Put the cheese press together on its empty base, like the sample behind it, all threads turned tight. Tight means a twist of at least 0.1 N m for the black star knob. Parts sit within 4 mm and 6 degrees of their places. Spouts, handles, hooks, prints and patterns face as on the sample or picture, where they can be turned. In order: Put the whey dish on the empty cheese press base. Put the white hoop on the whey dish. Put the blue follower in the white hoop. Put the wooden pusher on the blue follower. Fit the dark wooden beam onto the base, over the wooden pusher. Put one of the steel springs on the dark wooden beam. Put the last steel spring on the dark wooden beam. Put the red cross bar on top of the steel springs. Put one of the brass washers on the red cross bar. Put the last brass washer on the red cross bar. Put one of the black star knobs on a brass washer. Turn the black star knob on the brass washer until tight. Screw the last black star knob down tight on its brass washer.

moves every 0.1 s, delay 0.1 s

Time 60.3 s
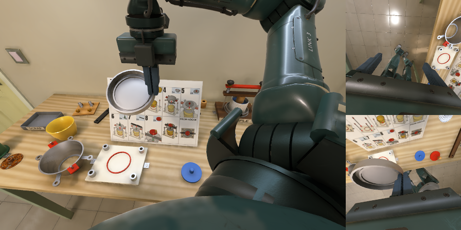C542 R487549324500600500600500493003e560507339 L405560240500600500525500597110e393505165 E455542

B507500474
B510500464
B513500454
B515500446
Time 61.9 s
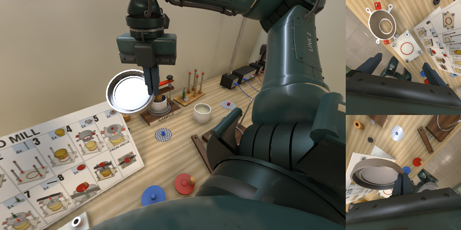C542 R487549324500600500600500493003e560507338 L405560239500600500525500597110e393505165 E455542

B512500459
B509501468
B506500479
B503500489
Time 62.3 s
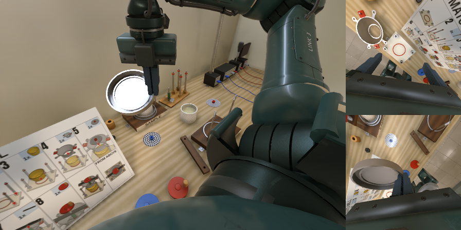C542 R487549324500600500600500493003e560507338 L405560239500600500525500597110e393505165 E455542

hold
hold
hold
hold
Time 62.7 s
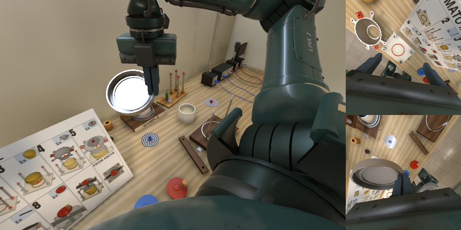C542 R487549324500600500600500493003e560507339 L405560239500600500525500597110e393505165 E455542

hold
R510502500500502501500
R520505501499505503500
R531507502498507504500
